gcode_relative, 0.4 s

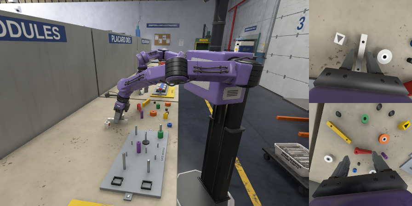R 380 -280 1011, 0 0 -100, -28 96 0, 68. L 575 -114 890, 27 -13 -96, -44 -90 0, 38. Base. Camera 624 744 1307, -29 -89 -35, -95 30 2

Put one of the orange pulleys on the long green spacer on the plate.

T2 G91 G1 X-0.9 Y-0.2 Z-2.7
